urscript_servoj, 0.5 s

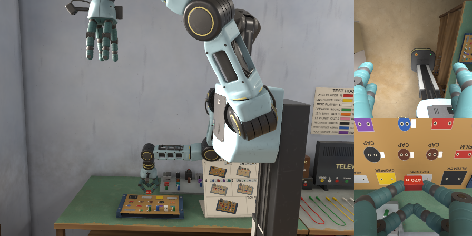R joints -5 26 9 89 9 -86 -6, 372 -481 87, -1 -30 -96, 100 -2 0, 19, tips 19 -17 129, 19 19 130, -19 5 125, -19 -4 126. L joints 156 14 -140 56 -28 110 -65, 460 181 730, 0 0 -100, 0 -100 0, 112, tips 19 66 131, 19 -66 131, -19 -66 131, -19 66 131. Torso joints 856. Base. Camera 296 959 702, -4 -99 -17, -100 3 3
servoj([-0.0930, 0.4485, 0.1520, 1.5507, 0.1562, -1.4944, -0.1034]) # right
rq_move(211) # right
set_thumb([0.019, -0.017, 0.129]) # right
set_index([0.019, 0.019, 0.130]) # right
set_middle([-0.019, 0.005, 0.125]) # right
set_ring([-0.019, -0.004, 0.126]) # right
servoj([2.7161, 0.2439, -2.4348, 0.9809, -0.4844, 1.9278, -1.1417]) # left
rq_move(0) # left
set_thumb([0.019, 0.066, 0.131]) # left
set_index([0.019, -0.066, 0.131]) # left
set_middle([-0.019, -0.066, 0.131]) # left
set_ring([-0.019, 0.066, 0.131]) # left
set_torso([0.856])
set_base([0.000, 0.000, 0.0000])

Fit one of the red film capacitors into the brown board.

servoj([0.0502, 0.3371, -0.0082, 1.5011, 0.0396, -1.5532, 0.0131]) # right
rq_move(245) # right
set_thumb([0.019, 0.016, 0.110]) # right
set_index([0.019, -0.031, 0.089]) # right
set_middle([-0.019, -0.028, 0.097]) # right
set_ring([-0.019, 0.029, 0.096]) # right
servoj([2.7179, 0.2449, -2.4344, 0.9832, -0.4835, 1.9277, -1.1404]) # left
set_base([0.000, 0.000, -0.0001])
